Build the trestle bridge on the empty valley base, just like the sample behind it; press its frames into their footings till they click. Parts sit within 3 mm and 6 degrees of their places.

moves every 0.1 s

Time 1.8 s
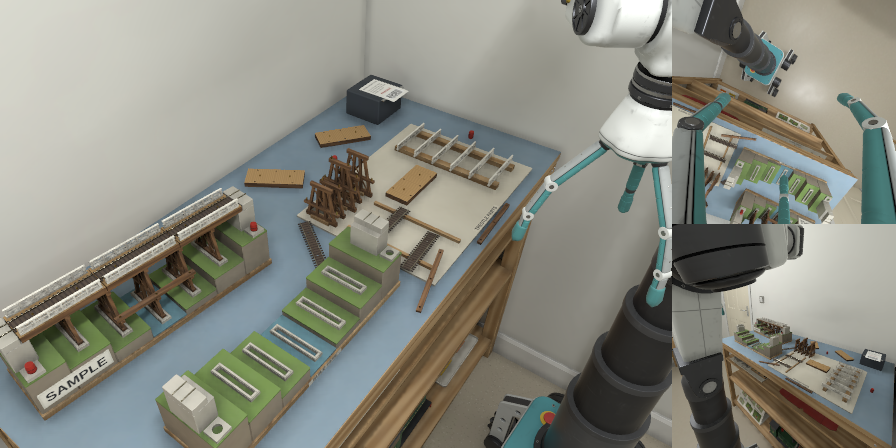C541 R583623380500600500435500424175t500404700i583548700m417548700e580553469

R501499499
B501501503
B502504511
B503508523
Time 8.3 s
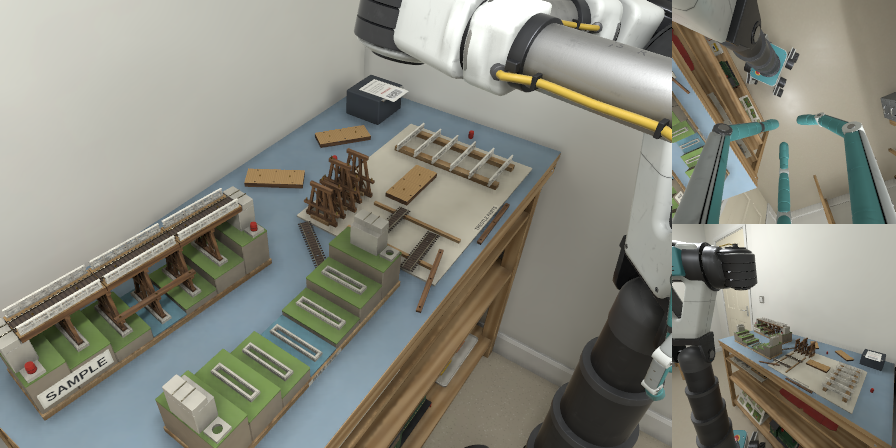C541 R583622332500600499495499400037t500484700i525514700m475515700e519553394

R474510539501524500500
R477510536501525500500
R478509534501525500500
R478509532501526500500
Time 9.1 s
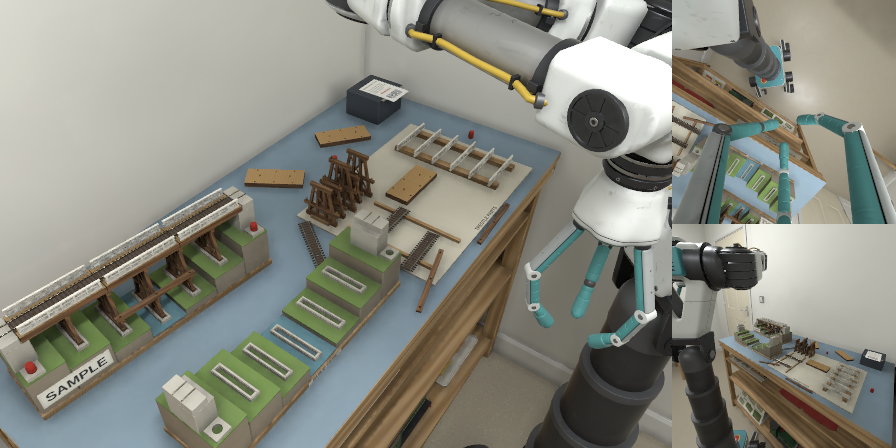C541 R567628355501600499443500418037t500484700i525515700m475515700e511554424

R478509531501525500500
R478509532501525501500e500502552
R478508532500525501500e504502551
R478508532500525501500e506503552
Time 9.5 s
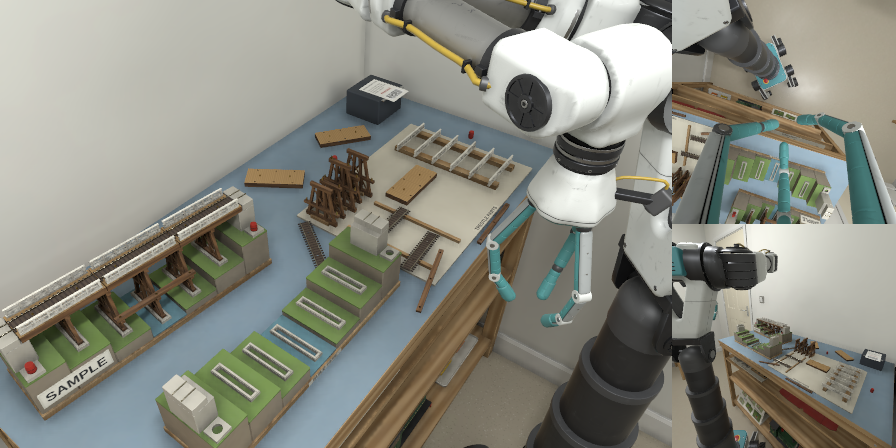C541 R560631365500600500423500436037t500484700i525515700m475515700e511556439

R479508532500525500500e508505552
R478509532501526500500
R478509532501526500500
R478509532501525500500
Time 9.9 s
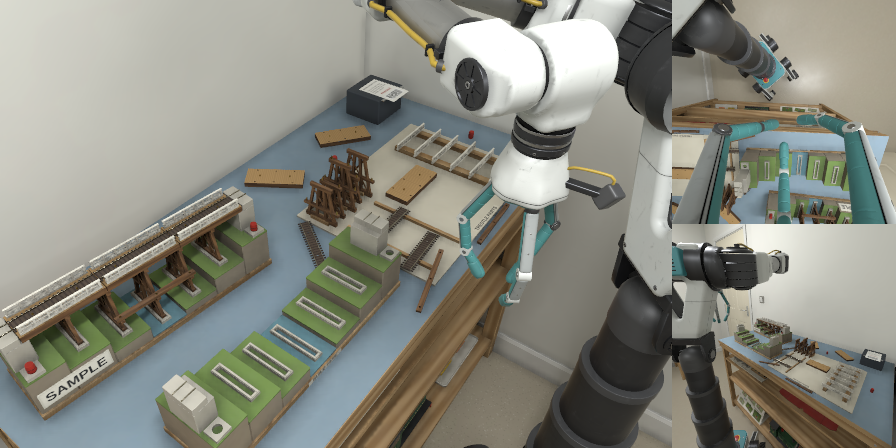C541 R552634376500600500408500460037t500484700i525515700m475515700e513557455

R478509532500525500500
R478509532500525500500
R479509532500525500500
R479508532501525500500
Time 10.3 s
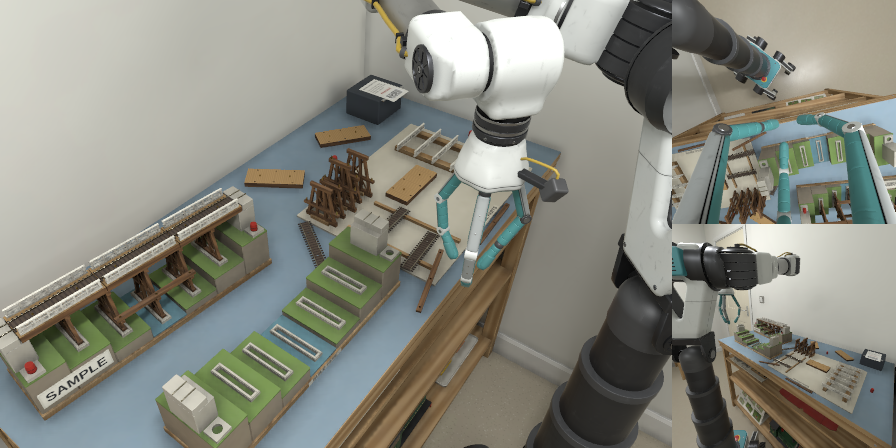C541 R545637386500600499401500487037t500484700i525515700m475515700e519561471

R480508533501526501500
R480508533501526501500e526508546
R482509534501526501500e528508546
R484509535500525500500e532508545
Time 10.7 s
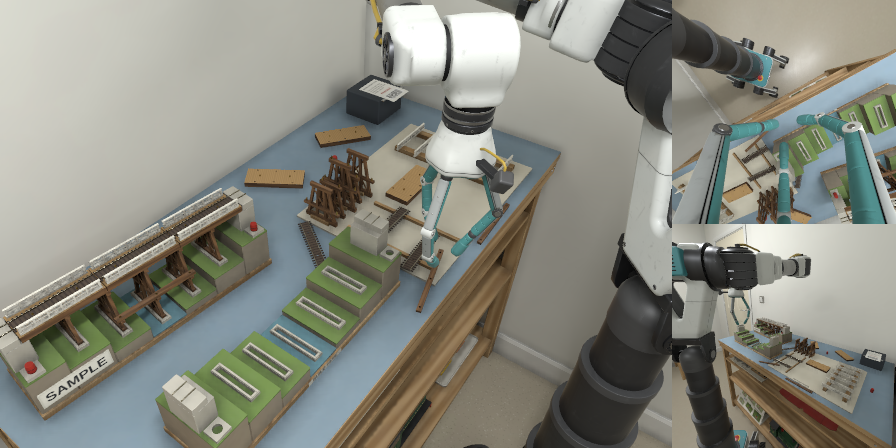C541 R538640397500600500401500515037t500484700i525515700m475515700e526564485

R485509535500525500500
R486509536500525500500
R487508537501525500500
R488508537501525500500
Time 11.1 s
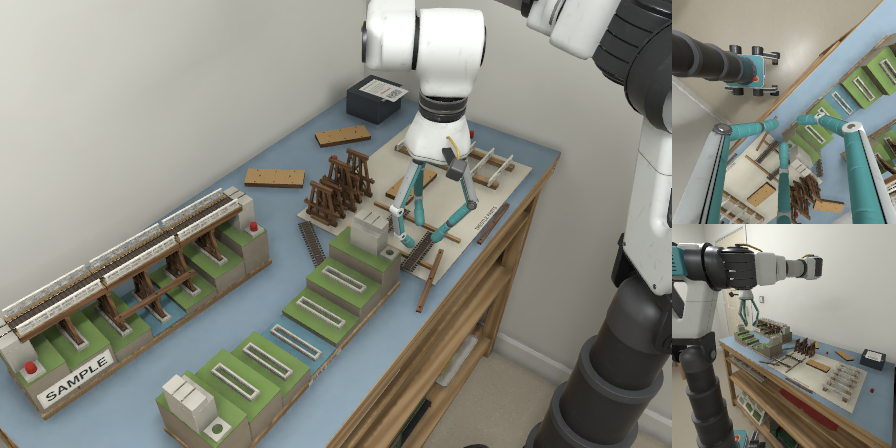C541 R534643409500600499409501542037t500484700i525515700m475515700e536567497

R488508537501525501500
R489509537501526501500
R489509537501526500500
R488509537500526500500
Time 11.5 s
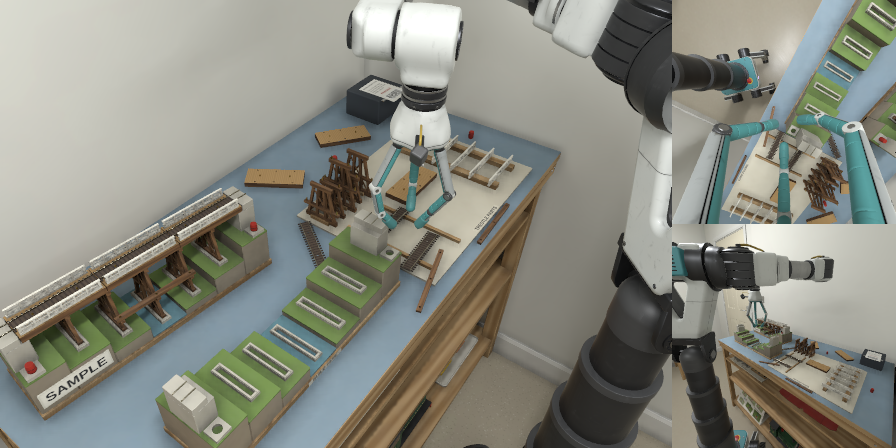C541 R529646421500600500424500565037t500484700i525515700m475515700e547570507

R488508537500525500500
R488508537500525501500
R489508538501525500500
R488508537501525500500
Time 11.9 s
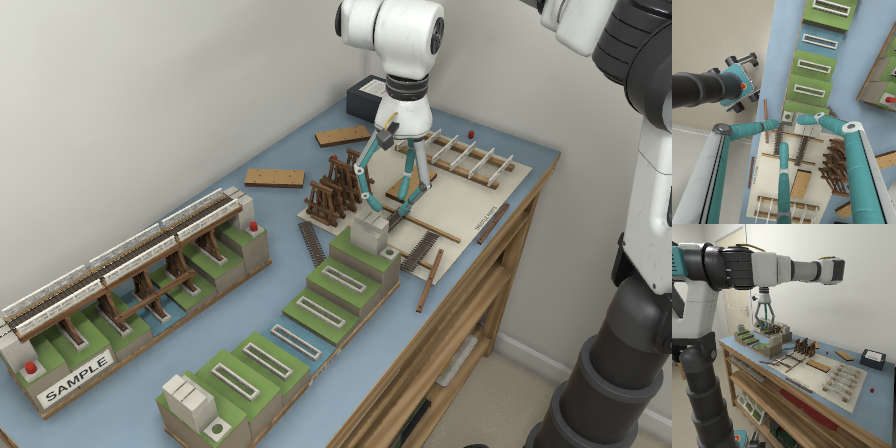C541 R525649433500600499445501584037t500484700i525515700m475515700e559573515

R488508537501525500500
R488508537501525501500
R489509537501525501500
R489509538500526500500
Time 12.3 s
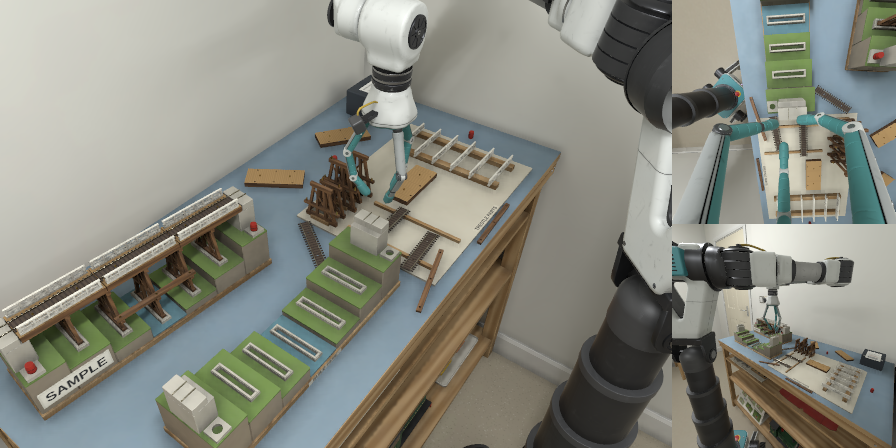C541 R521652446500600500470500595037t500484700i525515700m475515700e569576520

R489509537500526500500
R488508537500526500500
R488508537501525501500
R488508537501525501500
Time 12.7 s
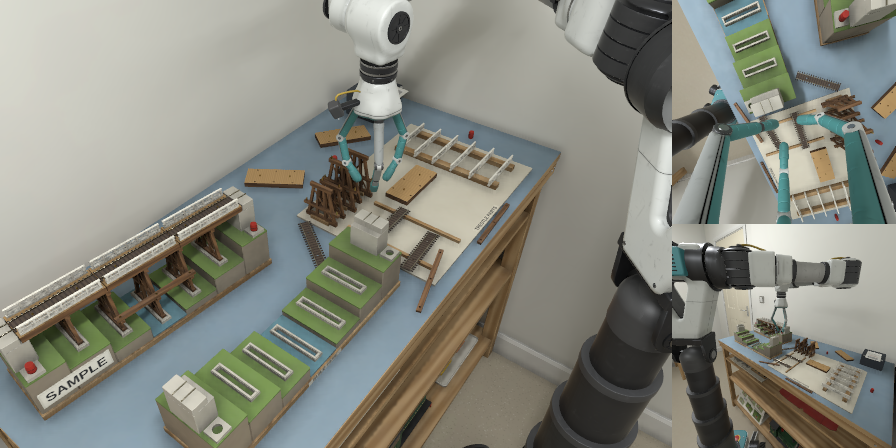C541 R517655458500600499498501600037t500484700i525515700m475515700e577577523

R488508537501525500500
R488508538500525500500
R488508538500525500500
R488509538500525500500
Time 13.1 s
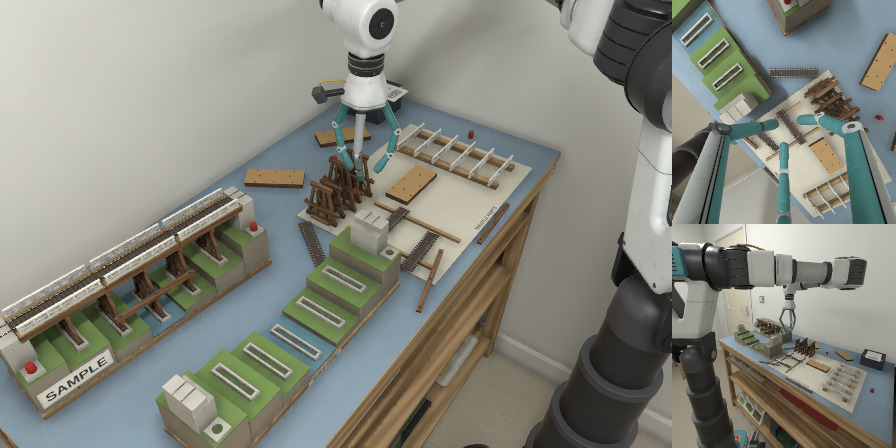C541 R513658470500600499526500597037t500484700i525515700m475515700e583578524

R487509541501525500500
R486510544501525501500
R485511548501522501500
R485512550501519501500
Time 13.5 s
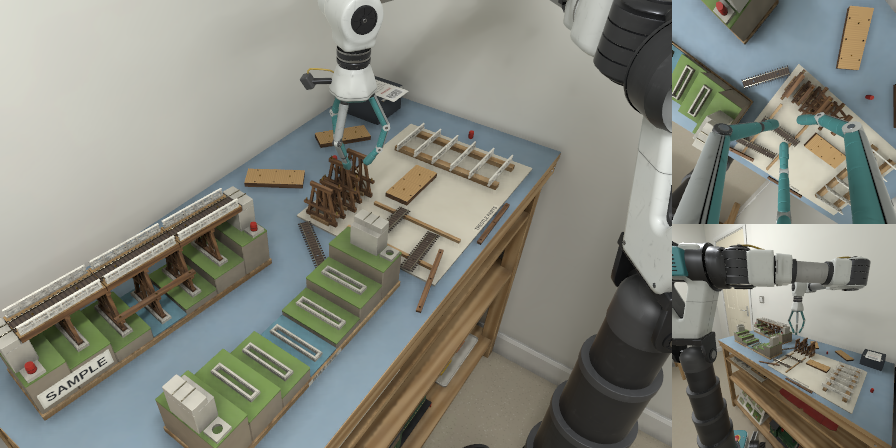C541 R508662484500600500550500586037t500484700i525515700m475515700e587579525

R486513546500513500500
R488514539
R492514526500503500500
R496513514501501501500
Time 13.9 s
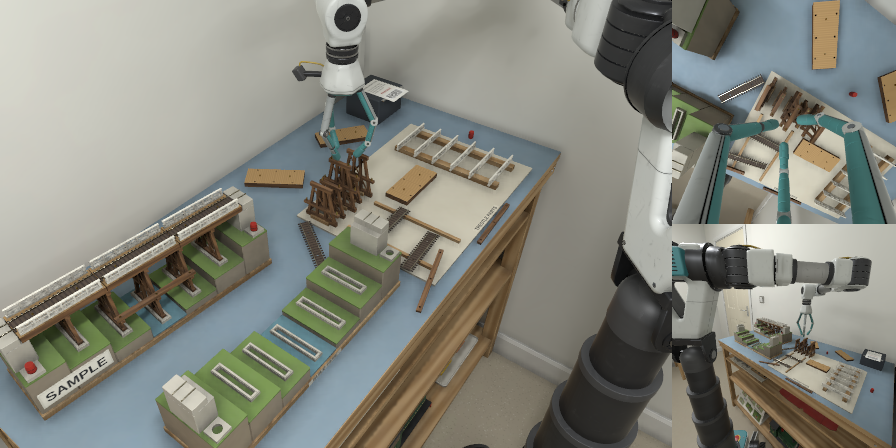C541 R504667498501600499560500580037t500484700i525515700m475515700e588579525

R499509505
hold
hold
hold
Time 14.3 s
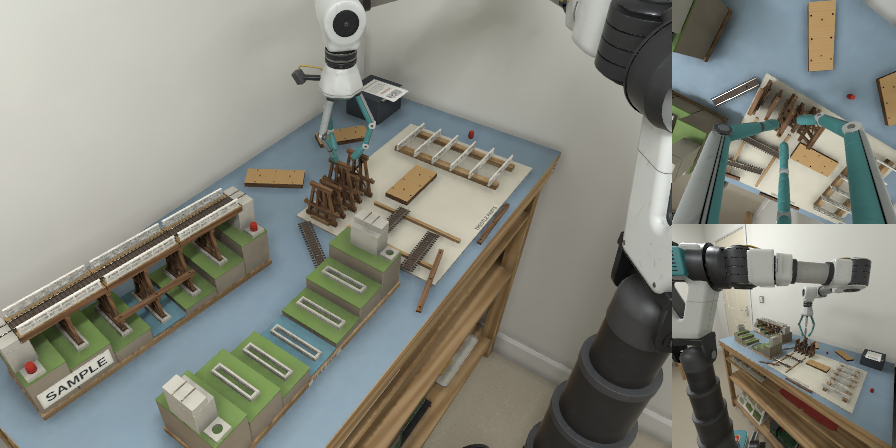C541 R504669499500600500560500580037t500484700i525515700m475515700e587580525

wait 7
R501498498
hold
hold
R500499499
R500501500500501500500
R500504501
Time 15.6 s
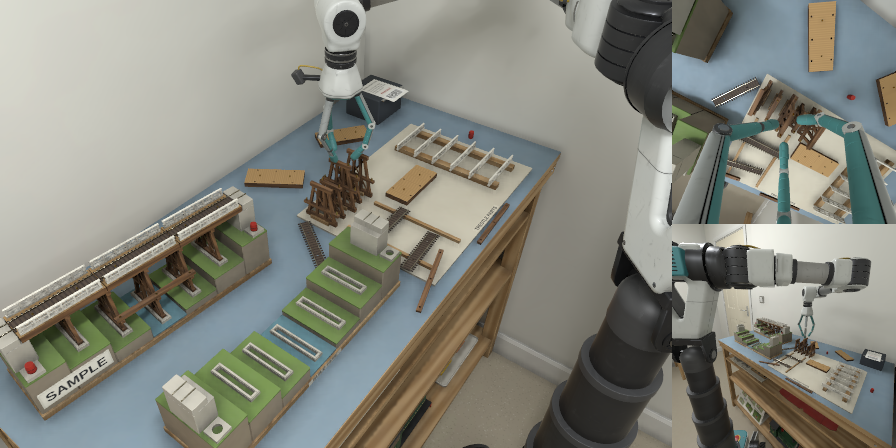C541 R503669499500600500560500580037t500484700i525515700m475515700e587580525

R501506500
R501506500
R501506499
R501506499
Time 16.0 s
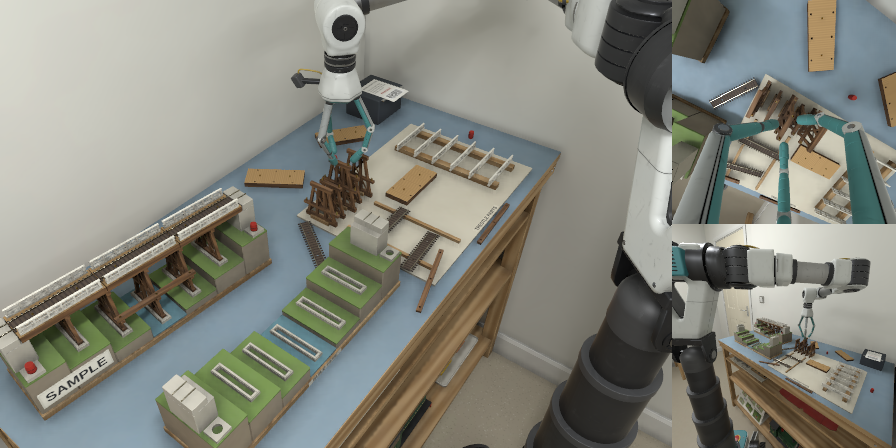C541 R503672499500600500561500579037t500484700i525515700m475515700e587580525

R501507499
R501507499
R501506499
R501504499
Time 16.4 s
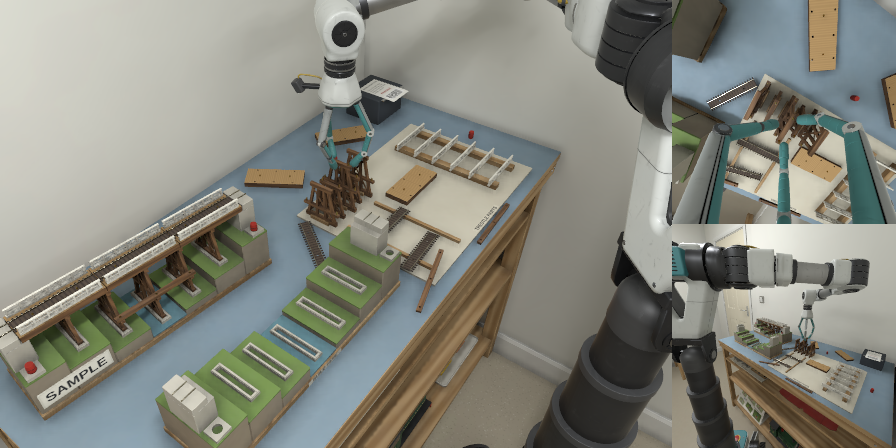C541 R503674499500600500561500579037t500484700i525515700m475515700e586580525

hold
hold
hold
Rt500505500i494497500m506497500
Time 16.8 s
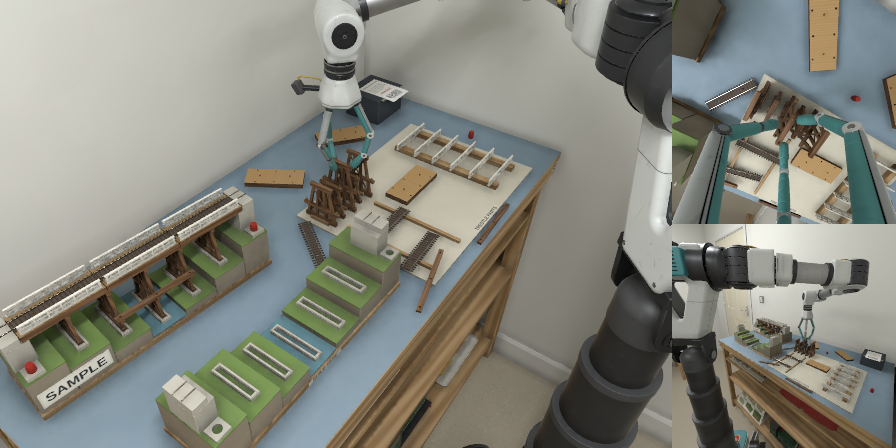C541 R503675500500600500561500579036t500484700i525514700m475514700e586580525

Rt500506499i495497500m505497500
Rt500507499i495497500m505497500
Rt500507499i496498500m504498500
Rt500507499
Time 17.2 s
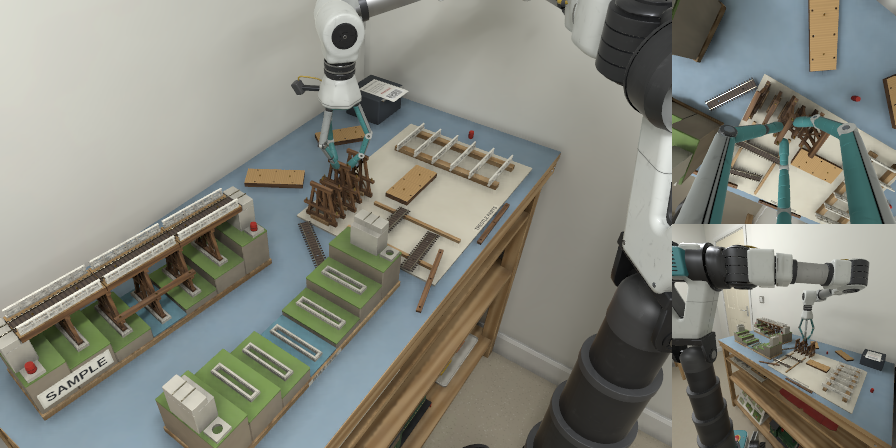C541 R503675500500600500561500579022t500493699i519511700m481512700e586580525

Rt500507498m503498500
Rt500509497i497497499m503496499
Rt500510496i496495499m504494499
Ri496492498m505492498
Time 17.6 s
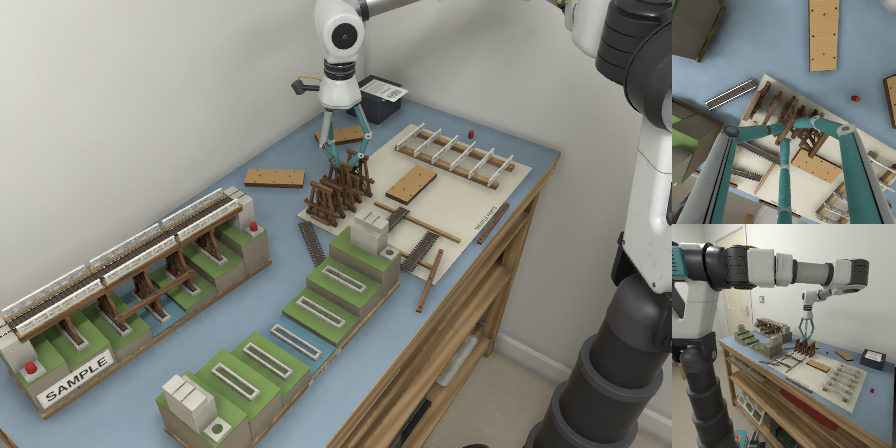C541 R503675500500600500561500579019t500495699i518512700m482512700e586580525

Rt500510496i496490498m505491497
Rm504490497
Ri496490497
hold
